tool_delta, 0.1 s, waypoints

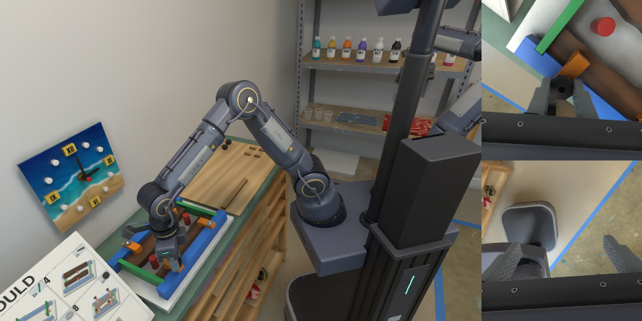R 629 455 1048, 0 100 0, 98 0 20, 110. L -225 642 479, 0 100 -1, -14 0 99, 29. Base. Camera 1591, -4 56 83, 100 7 0

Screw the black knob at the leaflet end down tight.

R501500500 L500500500500499595471 B500500499
